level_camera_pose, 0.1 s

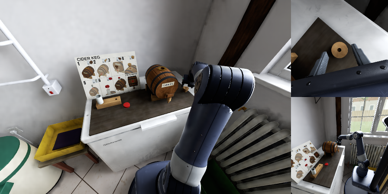R 319 431 607, 12 86 50, 97 1 -24, 60. Base. Head -10 42. Camera 505, 0 67 74, 100 0 0
R580608402512586550597501476060 B500500500 E500500

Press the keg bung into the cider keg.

R580612403512586550597501476060
